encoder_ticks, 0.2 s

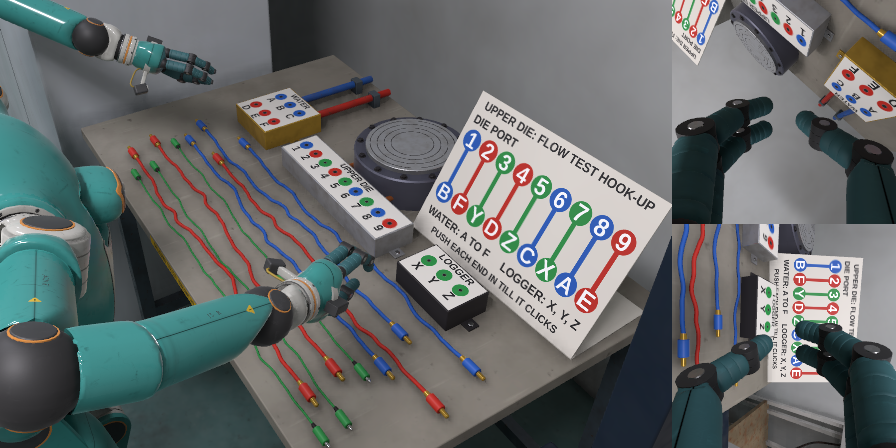R joints 77 127 -90 134 37 4 64, 422 -372 1074, 82 38 -43, 43 10 90, 19, tips 0 -18 146, 12 17 147, -12 17 147. L joints 53 111 -55 134 22 -13 37, 476 288 1076, 81 -42 -42, 4 74 -67, 19, tips 0 19 145, 12 -17 147, -12 -17 147. Torso joints 477. Base. Camera -18 -1030 1830, 40 65 -64, 85 -53 0
2929,3495,1023,3571,2471,2088,2778,19,0,-18,146,12,17,147,-12,17,147,2648,3310,1421,3572,2303,1903,2469,19,0,19,145,12,-17,147,-12,-17,147,477,0,0,2048

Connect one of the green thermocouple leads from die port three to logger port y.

2904,3451,1085,3597,2495,1903,2801,19,0,-18,146,12,18,146,-12,18,146,2662,3296,1439,3594,2504,1739,2428,19,0,19,146,12,-17,146,-12,-17,146,477,0,0,2048
